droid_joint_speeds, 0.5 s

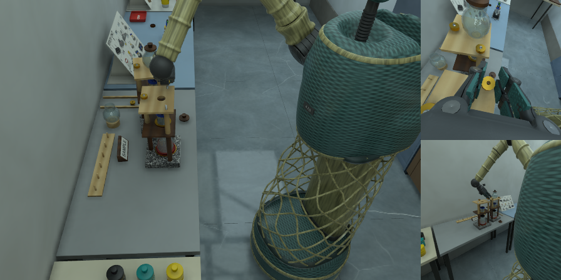R joints 145 20 9 114 -67 -79 156, 609 -432 1128, -28 -69 -67, -93 38 0, 27. Torso joints 715. Base. Camera 993 786 1972, -32 -65 -69, -91 42 2

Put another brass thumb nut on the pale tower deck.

[-0.03, 0.00, 0.00, 0.00, -0.01, 0.02, 0.02, 0.87, -0.001, 0.000, 0.000, 0.000]
